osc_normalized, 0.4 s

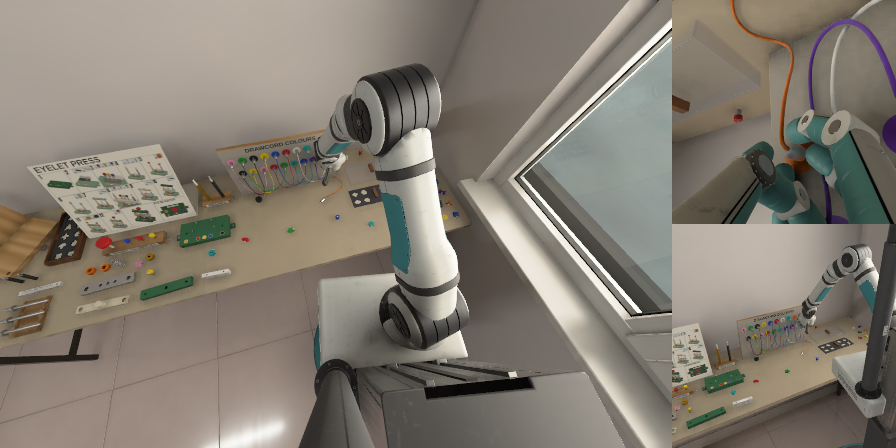R 696 131 139, 60 -15 -79, 78 32 53, 38, tips 0 28 100, 16 -5 146, 16 21 147, -16 21 147, -16 -5 146. Base. Camera 8 182 837, 48 -4 -88, -8 -100 0

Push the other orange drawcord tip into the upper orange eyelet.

[-0.291, -0.027, 0.116, -0.008, 0.070, 0.083, 0.53, 0.000, 0.000, 0.000, 0.001, 0.000, 0.006, 0.000, 0.000, 0.000, 0.000, 0.000, 0.000, 0.005, 0.002, 0.006, 0.000, 0.000, 0.000]
